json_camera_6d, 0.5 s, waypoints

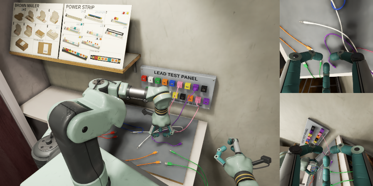R 353 207 757, 9 -46 88, 4 89 46, 22, tips 0 -19 132, 16 10 133, -16 9 132. L 106 210 958, 5 83 56, -1 -56 83, 22, tips 0 19 133, 17 -9 133, -17 -10 133. Base. Camera 799, -6 -83 -56
{"right": {"position": [0.353, 0.207, 0.757], "rotation": [0.995, 0.001, -0.100, 0.045, 0.888, 0.457], "gripper": 0.022, "thumb": [0.000, -0.019, 0.132], "index": [0.016, 0.010, 0.133], "middle": [-0.016, 0.009, 0.132]}, "left": {"position": [0.106, 0.210, 0.958], "rotation": [-0.999, 0.049, 0.020, -0.011, -0.562, 0.827], "gripper": 0.022, "thumb": [0.000, 0.019, 0.133], "index": [0.017, -0.009, 0.133], "middle": [-0.017, -0.010, 0.133]}, "base": [0.000, 0.000, 0.000]}

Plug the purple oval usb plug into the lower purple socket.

{"right": {"position": [0.355, 0.200, 0.760], "rotation": [0.994, 0.009, -0.110, 0.042, 0.889, 0.456], "gripper": 0.021, "thumb": [0.000, -0.020, 0.132], "index": [0.016, 0.010, 0.133], "middle": [-0.016, 0.009, 0.132]}, "left": {"position": [0.113, 0.208, 0.954], "rotation": [-0.997, 0.012, 0.079, 0.059, -0.567, 0.821], "gripper": 0.017, "thumb": [0.000, 0.017, 0.131], "index": [0.013, -0.008, 0.131], "middle": [-0.013, -0.008, 0.131]}, "base": [0.000, 0.000, 0.000]}
